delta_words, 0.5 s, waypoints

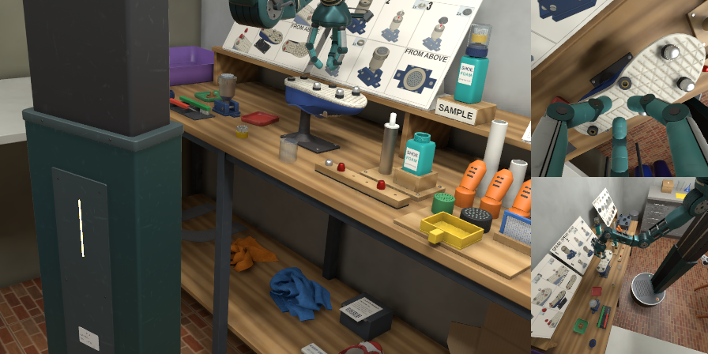R 175 284 1478, 0 100 1, -43 1 -90, 22, tips 0 -20 152, 17 10 153, -16 9 153. Base. Camera 504, 2 38 93, 100 -6 0

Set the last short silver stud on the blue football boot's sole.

R right 3 down 5 away 6 tipaway 0 open 1t500501500i500500500m500500500
